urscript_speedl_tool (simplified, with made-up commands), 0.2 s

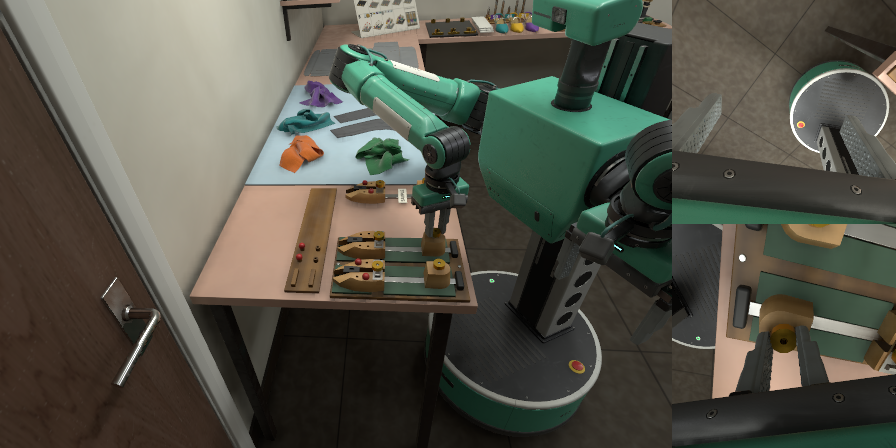R 189 593 694, 0 100 0, -95 0 -30, 22. L 324 433 345, 0 100 0, -37 0 93, 110. Base. Camera 1492, -4 63 78, 100 7 0

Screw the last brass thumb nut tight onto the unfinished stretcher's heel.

right: speedl(in_tool([0.001, -0.008, 0.003, -0.02, 0.02, 2.23]), a=5)
right: rq_move(253)
left: speedl(in_tool([0.000, 0.000, 0.000, 0.00, 0.00, 0.00]), a=5)
left: rq_move(0)
set_base([0.000, 0.000, 0.00])
